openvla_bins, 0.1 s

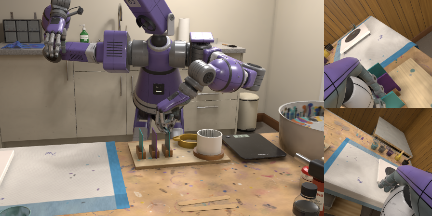R -408 -222 1381, -2 96 28, -3 28 -96, 96, tips 15 -12 123, 21 106 124, 4 106 125, -13 107 122. L 18 74 1162, -2 96 28, 98 -4 20, 0, tips 15 -41 124, 24 -52 125, 5 -52 125, -10 -40 62. Base. Camera 1250, 2 -96 -28

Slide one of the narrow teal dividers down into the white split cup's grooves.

128 128 128 128 128 128 255 128 128 128 128 128 128 128 128 128 128 128 128 128 119 125 128 128 128 0 128 128 128 128 128 128 128 128 128 128 128 127 128 128 128
